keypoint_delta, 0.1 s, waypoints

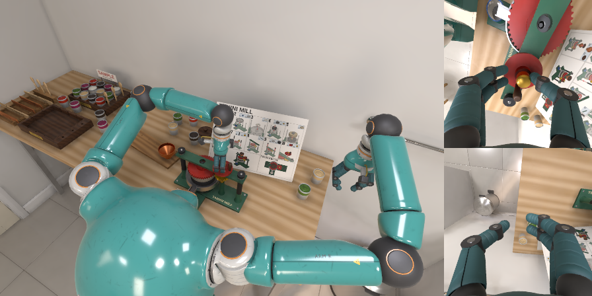R 407 614 453, 1 100 0, -95 0 31, 27, tips 0 -23 146, 12 21 146, -12 22 147. L 16 709 613, 1 100 1, 14 -1 99, 35, tips 0 28 146, 12 -24 146, -12 -24 147. Base. Camera 926, 2 71 70, 100 -3 0

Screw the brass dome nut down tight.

R499500499506500500497500502t500500500i500500500m500500500 L504499498521501474481501525t500494499i500500500m500500500 B500500500
